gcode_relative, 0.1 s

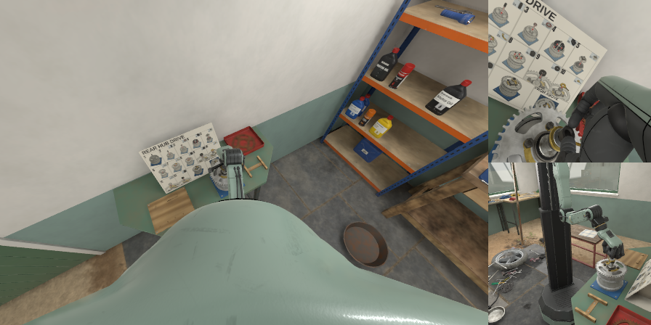R 581 74 203, -1 0 -100, 96 29 -1, 7, tips 22 37 128, 24 74 131, 8 54 78, -13 50 69. Base. Head -3 58. Camera 99 -4 992, 53 -3 -85, -5 -100 0

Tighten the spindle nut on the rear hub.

G91 G1 X-0.4 Y-0.3 Z0.1 A-0.2 B0.1 C-6.4 S0.0
